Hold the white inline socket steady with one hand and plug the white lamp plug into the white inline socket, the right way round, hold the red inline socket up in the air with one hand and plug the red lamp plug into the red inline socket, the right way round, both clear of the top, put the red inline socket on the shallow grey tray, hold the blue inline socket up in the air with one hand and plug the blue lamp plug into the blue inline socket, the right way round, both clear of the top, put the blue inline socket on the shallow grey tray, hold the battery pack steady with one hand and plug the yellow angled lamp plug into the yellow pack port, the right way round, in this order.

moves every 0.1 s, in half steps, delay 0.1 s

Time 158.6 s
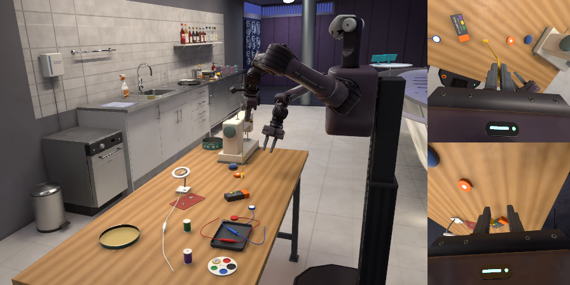C517 R566648684465589471587520455030e650566746 L536596646487595527494472596005e555521553

hold
hold
hold
hold
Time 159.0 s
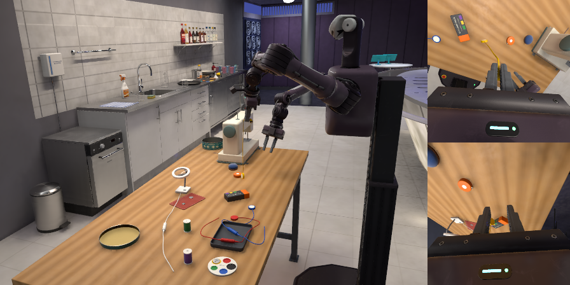C517 R566648684465589471587520455030e650566746 L536596646487595527494472596005e555521553

hold
hold
hold
hold
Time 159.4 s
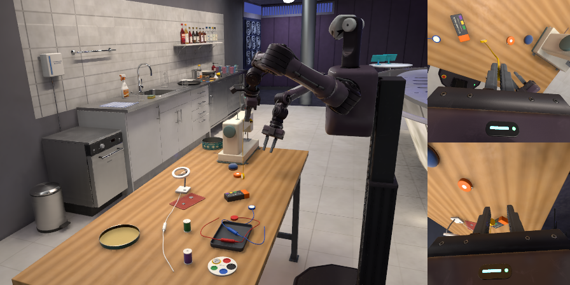C517 R566648684465589471587520455030e650566746 L536596646487595527494472596005e555521553

hold
hold
hold
hold
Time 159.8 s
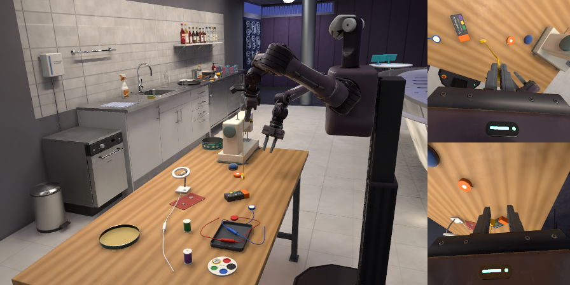C517 R566648684465589471587520455030e650566746 L536596646487595527494472596005e555521553

hold
hold
hold
hold
